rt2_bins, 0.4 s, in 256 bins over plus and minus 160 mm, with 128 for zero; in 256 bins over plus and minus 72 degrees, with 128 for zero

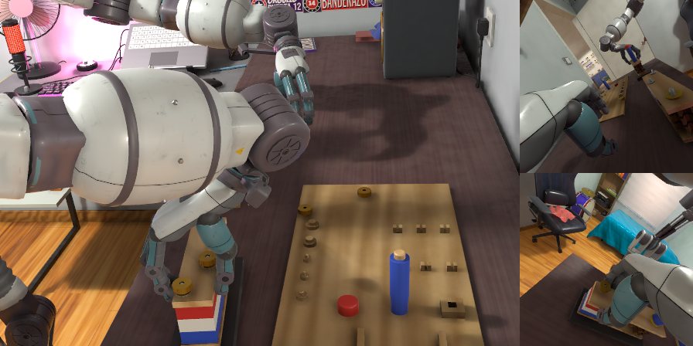R 543 -368 109, 0 0 -100, -99 15 0, 48, tips 20 26 153, 34 93 155, 9 96 155. L 725 207 99, 8 -42 -90, -15 89 -43, 60, tips 21 -18 153, 30 -98 154, 6 -99 154. Base. Camera 666 -1069 634, -2 89 -46, 100 -2 -10

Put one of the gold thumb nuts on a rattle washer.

0 128 122 128 128 128 125 183 128 128 128 128 128 128 128 128 128 128 128 128 128 128 128 126 128 128 128 128 128 128 128 128 128 128 128 128
